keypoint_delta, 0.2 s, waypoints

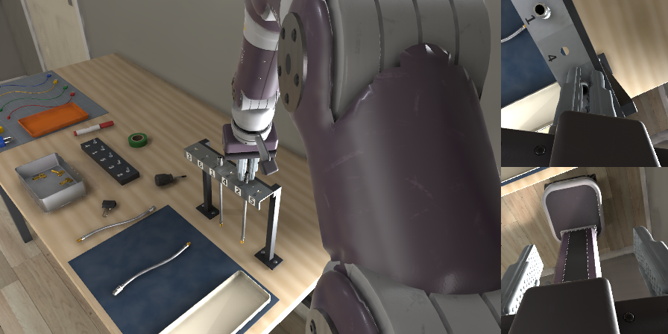R 181 354 485, 0 100 0, 80 0 60, 94. L 8 485 606, -4 96 27, 99 0 16, 10. Camera 738, 2 61 79, 100 -4 0

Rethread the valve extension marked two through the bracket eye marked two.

R500500501 L502507487487493519507493522
